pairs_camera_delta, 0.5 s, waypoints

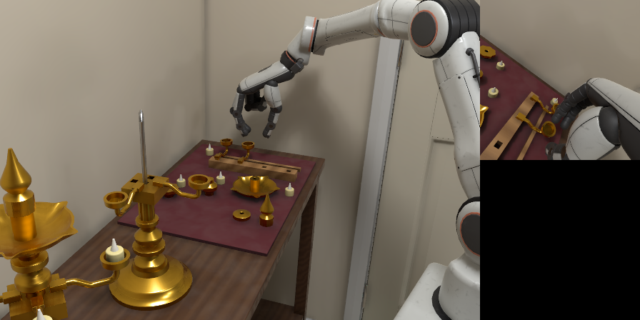R 44 -83 1405, -3 91 41, -95 -15 28, 36, tips 21 38 177, 34 95 178, 9 96 178, -14 57 94, -31 56 85. Base. Camera 1345, 2 -91 -42

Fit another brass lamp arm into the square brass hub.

position x=-18 y=+26 z=+13 rotation rx=+0.1 ry=-1.3 rz=-0.7 grip=-1 thumb thumb_x=+0 thumb_y=+0 thumb_z=+0 ring ring_x=+0 ring_y=+0 ring_z=+0 little little_x=+1 little_y=+0 little_z=-1 | base forward=+0 left=+0 turn_left=+0.0
